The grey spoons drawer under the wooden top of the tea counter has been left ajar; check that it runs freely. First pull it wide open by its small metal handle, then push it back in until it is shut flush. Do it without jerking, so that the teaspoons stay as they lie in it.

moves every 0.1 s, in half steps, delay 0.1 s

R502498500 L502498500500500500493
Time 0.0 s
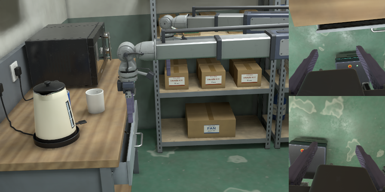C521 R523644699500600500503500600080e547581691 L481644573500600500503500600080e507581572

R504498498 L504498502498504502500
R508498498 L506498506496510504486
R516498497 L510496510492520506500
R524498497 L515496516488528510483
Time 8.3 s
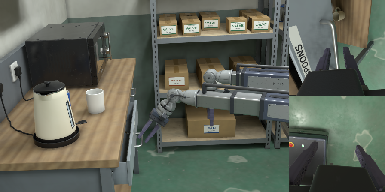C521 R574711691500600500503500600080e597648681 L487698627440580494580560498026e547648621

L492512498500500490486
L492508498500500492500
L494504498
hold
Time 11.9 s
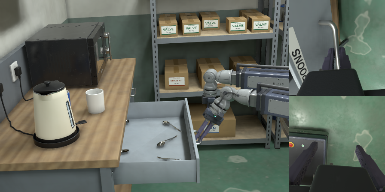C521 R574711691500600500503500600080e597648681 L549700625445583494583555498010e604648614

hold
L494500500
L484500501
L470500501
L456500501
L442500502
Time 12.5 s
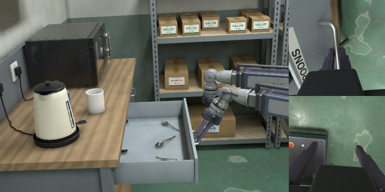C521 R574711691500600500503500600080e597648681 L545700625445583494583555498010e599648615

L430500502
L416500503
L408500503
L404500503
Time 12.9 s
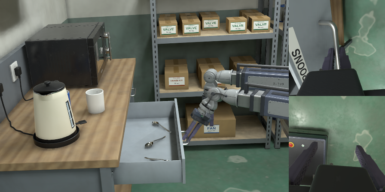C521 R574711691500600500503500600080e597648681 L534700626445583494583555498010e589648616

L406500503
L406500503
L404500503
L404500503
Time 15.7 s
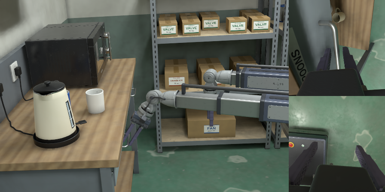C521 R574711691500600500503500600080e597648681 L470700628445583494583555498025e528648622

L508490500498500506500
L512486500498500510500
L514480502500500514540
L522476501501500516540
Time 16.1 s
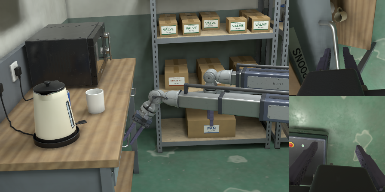C521 R574711691500600500503500600080e597648681 L471699628442581493581558498025e531648622

L532474501499498518540
L552478502498498514540
L570482504500500510540
L586488503500500506500
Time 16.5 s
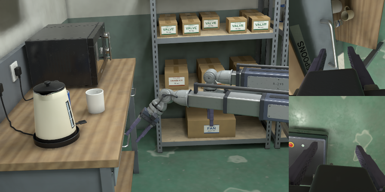C521 R574711691500600500503500600080e597648681 L480694628433573492574568498054e547648622

L590490503500500504500
L584494503500500504500
L574494502
L554496500
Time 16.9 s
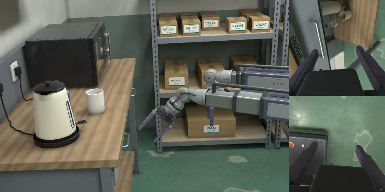C521 R574711691500600500503500600080e597648681 L497693629430571493571570498080e565648622

L538498501
L518498501
L506498500
hold
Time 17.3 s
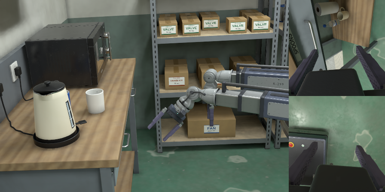C521 R574711691500600500503500600080e597648681 L504692630430571493571571498080e570648622

hold
hold
hold
hold
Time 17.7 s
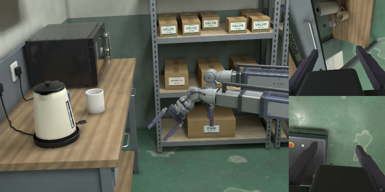C521 R574711691500600500503500600080e597648681 L504692630430571493571570498080e570648622

hold
hold
hold
hold
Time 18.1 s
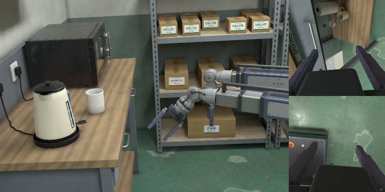C521 R574711691500600500503500600080e597648681 L504692630430571493571570498080e570648622

done
